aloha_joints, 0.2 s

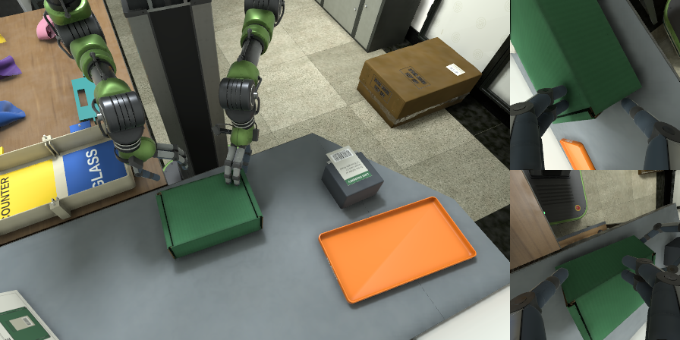R joints -12 -19 117 -11 -103 -73, 336 -120 101, 5 47 -88, 11 87 48, 77, tips 0 -48 145, 12 47 146, -12 46 147. L joints -30 -17 108 -6 -94 -7, 385 57 62, 52 -30 -80, -61 52 -59, 77, tips 0 47 146, 12 -48 147, -12 -45 147. Torso joints 792. Base. Camera 861 -57 821, -52 18 -84, 32 95 0
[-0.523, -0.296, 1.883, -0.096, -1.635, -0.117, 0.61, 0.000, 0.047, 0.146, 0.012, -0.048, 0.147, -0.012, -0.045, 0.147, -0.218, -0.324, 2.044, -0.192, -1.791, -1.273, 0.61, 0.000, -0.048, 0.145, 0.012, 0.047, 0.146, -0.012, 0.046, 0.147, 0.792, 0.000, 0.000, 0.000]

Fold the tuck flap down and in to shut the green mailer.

[-0.530, -0.275, 1.849, -0.107, -1.666, -0.115, 0.49, 0.000, 0.047, 0.146, 0.012, -0.022, 0.144, -0.012, -0.042, 0.147, -0.360, -0.318, 2.036, -0.135, -1.855, -0.745, 0.62, 0.000, -0.048, 0.145, 0.012, 0.047, 0.146, -0.012, 0.047, 0.147, 0.791, 0.000, 0.000, 0.000]
